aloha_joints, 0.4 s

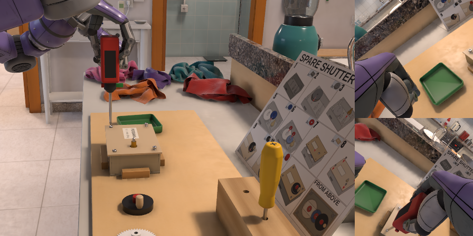R joints 140 7 -83 104 -107 97 -86, 458 106 248, -2 1 -100, 100 3 -2, 35, tips 15 20 124, 20 71 125, 4 71 125, -12 71 121. L joints 63 56 -12 131 53 -99 40, 474 268 150, 1 0 -100, -100 0 -1, 0, tips 21 -44 80, 17 -47 124, 6 -44 74, -10 -40 66. Torso joints 354. Base. Camera 414 -905 445, 19 92 -33, 98 -19 3
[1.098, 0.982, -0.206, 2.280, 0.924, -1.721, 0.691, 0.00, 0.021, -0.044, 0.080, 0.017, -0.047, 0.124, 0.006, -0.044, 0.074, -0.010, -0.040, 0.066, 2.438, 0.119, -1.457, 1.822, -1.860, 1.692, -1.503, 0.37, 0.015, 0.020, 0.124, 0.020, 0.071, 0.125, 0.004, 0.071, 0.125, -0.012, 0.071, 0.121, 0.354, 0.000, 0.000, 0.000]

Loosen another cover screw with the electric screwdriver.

[1.099, 0.981, -0.208, 2.278, 0.923, -1.720, 0.690, 0.00, 0.022, -0.044, 0.081, 0.017, -0.048, 0.125, 0.006, -0.044, 0.074, -0.010, -0.040, 0.066, 2.420, 0.119, -1.475, 1.832, -1.880, 1.680, -1.492, 0.22, 0.016, 0.063, 0.107, 0.020, 0.048, 0.118, 0.004, 0.057, 0.120, -0.012, 0.064, 0.120, 0.354, 0.000, 0.000, 0.000]
